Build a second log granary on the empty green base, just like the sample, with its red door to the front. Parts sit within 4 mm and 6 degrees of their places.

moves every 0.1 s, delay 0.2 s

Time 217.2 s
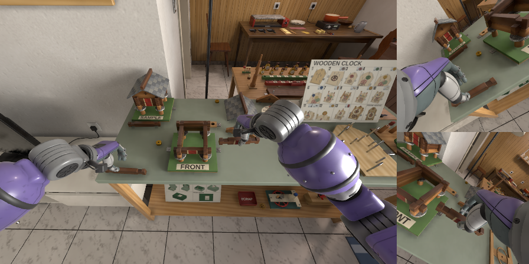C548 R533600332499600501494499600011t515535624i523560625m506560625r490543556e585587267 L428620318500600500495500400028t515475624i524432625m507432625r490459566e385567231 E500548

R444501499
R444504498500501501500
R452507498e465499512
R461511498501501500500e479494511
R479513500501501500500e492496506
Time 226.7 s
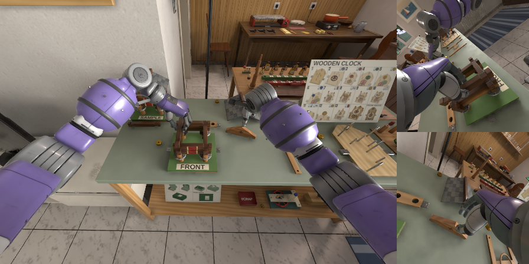C548 R552615369500600500531500595027t515526624i523568625m506568625r490540566e579579279 L483602346503600501400503503011t515467624i524441625m507441625r490457556e424568286 E500548

L500508500
L500508500
L500508500
L500505500
hold
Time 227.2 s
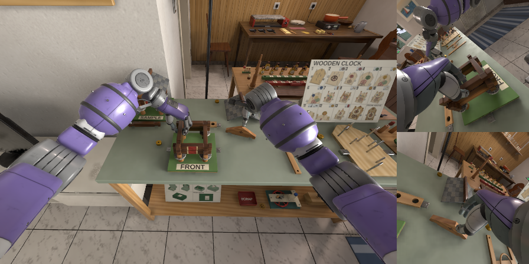C548 R552615369500600500531500595027t515526624i523568625m506568625r490540566e579579279 L483606346503600501400503502011t515467624i524441625m507441625r490457556e425570285 E500548

L500503500499500500500
hold
hold
Lt501486496i499506498m499508497
Lt500495499i499502499m500503499
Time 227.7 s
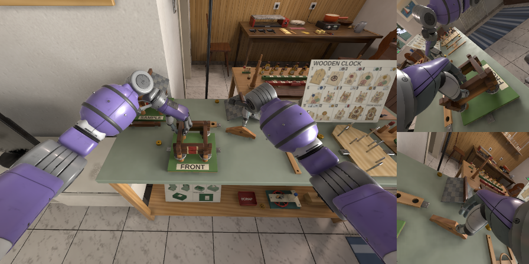C548 R552615369500600500531500595027t515526624i523568625m506568625r490540566e579579279 L483607346503600501400503502011t515467624i524441625m506441625r490457556e425570286 E500548

Lt500501500i500499500m500499500
Lt500501500
Lt500501500i500498500m500498500
Lt500502500i500497500m500498500
Lt500504500i500495500m500494500r500501502
Lr500501505
Lt500502500i500497500r500501505
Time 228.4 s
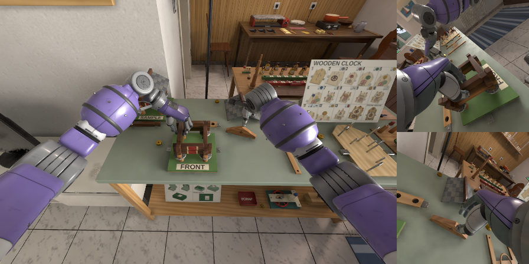C548 R552615369500600500531500595027t515526624i523568625m506568625r490540566e579579279 L483607346503600501400503502016t515470625i524438625m507439625r490457556e425570285 E500548

Lr500501505
R500501500 Lr500501505
R500507500 Lr500501504
R500514500 Lr500501503
R500519499
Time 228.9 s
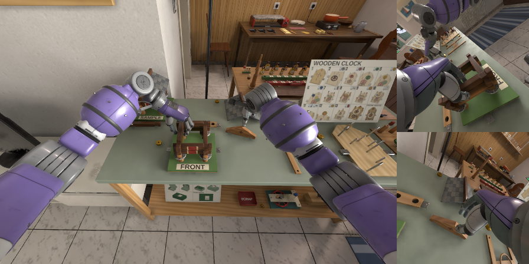C548 R552615369500600500531500595027t515526624i523568625m506568625r490540566e579579279 L483607346503600501400503502024t515473625i524434625m507434625r490459564e425570286 E500548

R500520499
R500519499
R500517500t500503500i500497500m500497500
R500514500t500505500i500495500m500495500
R500511500t500505500i500495500m500495500
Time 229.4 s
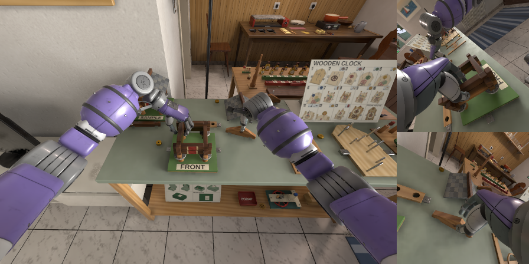C548 R552624369500600500531500595027t515526624i523568625m506568625r490540566e578582278 L483607346503600501400503502024t515473625i524434625m507434625r490460566e425570285 E500548

R500506500t500505500i500495500m500495500
R500502500t500504500i500495500m500495500
Rt500504500i500495500m500495500
Rt500499500i500494500m500499500
Rt501508497i499496498m500497498
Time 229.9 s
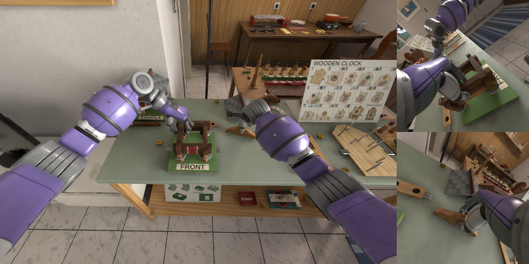C548 R552628369500600500531500595014t515532625i524561626m506561626r490540566e577583277 L483607346503600501400503502024t515473625i524434625m507434625r490460566e425570285 E500548

Rt502518494i499493497m499493496r500500497
Rt503525491i498491496m499490495
Rt503523492i498490496r500500497
Ri498489496r500500497
hold
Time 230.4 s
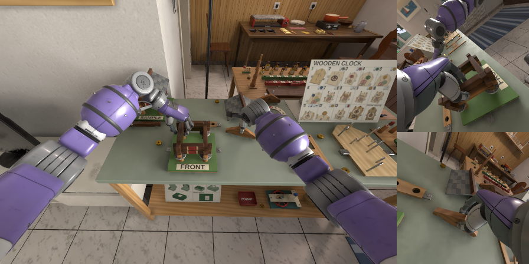C548 R552628369500600500531500595011t515534624i524559625m506559625r490540563e577583277 L483607346503600501400503502024t515473625i524434625m507434625r490460566e425570285 E500548

R500496500r500500497
R500491500
R500479500t502522492r500501497
R500470500e507490506
R500469500
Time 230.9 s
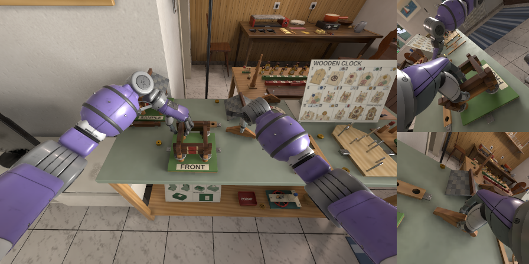C548 R552627369500600500531500595011t515534624i524559625m506559625r490540559e577583277 L483607346503600501400503502024t515473625i524434625m507434625r490460566e425570285 E500548

R500475500r500501499
R500486500
hold
Rr500501499
hold
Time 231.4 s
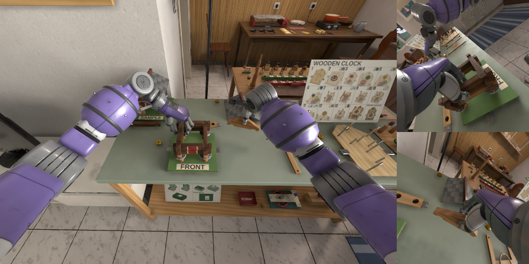C548 R552614369500600500531500595011t515534624i524559625m506559625r490542557e580579279 L483607346503600501400503502024t515473625i524434625m507434625r490460566e425570286 E500548

L500498500
L500490500
L499481500
L499480501
L497484502500499500500t500502500i500498500m500498500
L492488506501493499500
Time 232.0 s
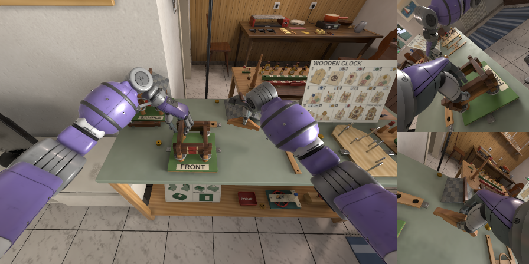C548 R552614369500600500531500595011t515534624i524559625m506559625r490543556e580579279 L483603346503600501400503502024t515473625i524434625m507434625r490460566e425569286 E500548

L485490510502486498500
L481494513502482498500
L479497514502481498500
L479498515502481498500
L479498515502481498500
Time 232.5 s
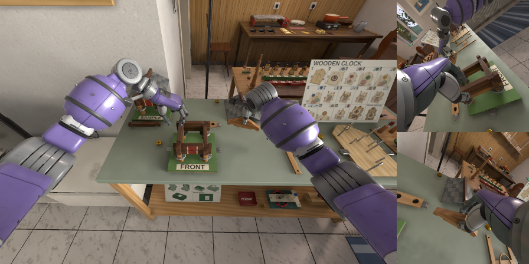C548 R552614369500600500531500595011t515534624i524559625m506559625r490543556e580579279 L478597350505600503401505485028t515475625i524432625m507432625r490460566e420568285 E500548

L479499515502481498500
L479498515502482498500e487499492
L479498515502482498500
L479498514502481498500
L479500514502481498500
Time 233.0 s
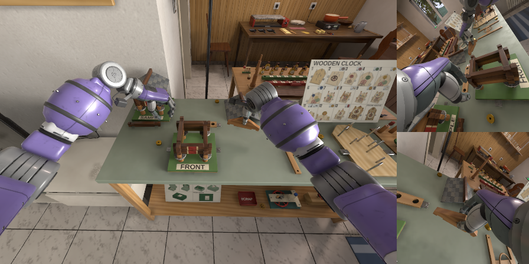C548 R552614369500600500531500595011t515534624i524559625m506559625r490543556e580579279 L465596359506599509414510450028t515475625i524432625m507432625r490460566e412568279 E500548

L479502515502482498500
L479507515502482498500
L479513515502481498500
L480515514503481498500
L479516514503481499500
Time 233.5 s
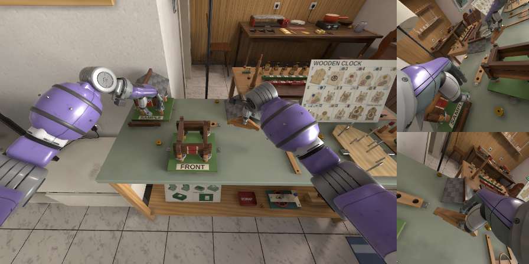C548 R552614369500600500531500595011t515534624i524559625m506559625r490543556e580579279 L454597367506599514437515424028t515475625i524432625m507432625r490460566e409570275 E500548

L479516515502481499500
L480517515502481498500
L480516515502481498500
L479516515502481498500
L480516515503481499500
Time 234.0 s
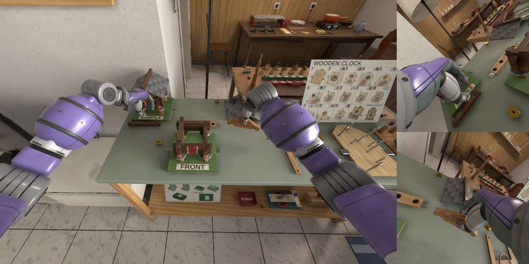C548 R552614369500600500531500595011t515534624i524559625m506559625r490543556e580579279 L443606375504598520467520408028t515475625i524432625m507432625r490460566e411574273 E500548

L480517515503481499500
L483519513502484499500
L486520510501487499500
L493518505501493500500
L498513502
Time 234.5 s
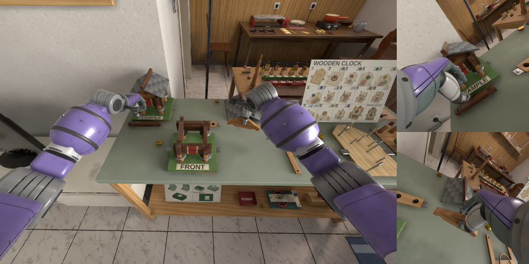C548 R552614369500600500531500595011t515534624i524559625m506559625r490543556e580579279 L432615382500597523499523403028t515475625i524432625m507432625r490460566e417578274 E500548

L499507501
L500503500500500500500
hold
hold
hold
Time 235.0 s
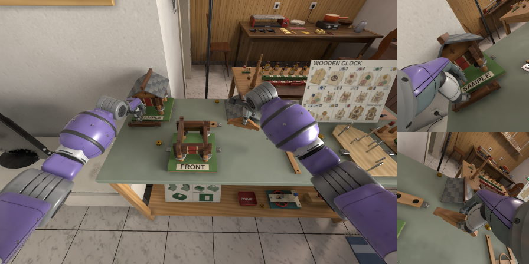C548 R552614369500600500531500595011t515534624i524559625m506559625r490543556e580579279 L431620383499597524503524403028t515475625i524432625m507432625r490460566e419579274 E500548

L500507500
L500514500
L500519500
L500520500
L500520500
L500517500t500496500i500502500m500503500
